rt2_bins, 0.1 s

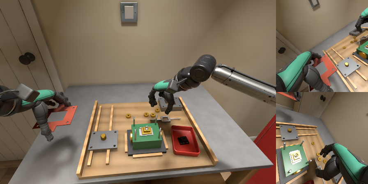R 538 -131 140, 0 1 -100, 79 61 0, 48, tips 14 15 124, 24 78 125, 7 78 125, -10 41 66, -22 39 60. L 466 201 178, 9 -20 -98, -99 12 -11, 96, tips 16 16 121, 21 -100 126, 5 -114 123, -12 -113 119, -28 -100 105. Base. Camera 151 -8 484, 82 -8 -57, -9 -100 1

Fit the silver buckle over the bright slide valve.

0 132 124 122 126 127 115 128 128 128 128 128 128 128 128 128 128 128 128 128 128 128 128 128 128 128 128 128 128 8 127 127 128 128 128 128 128 129 128 129 128 128 128 128 128 128 128 128
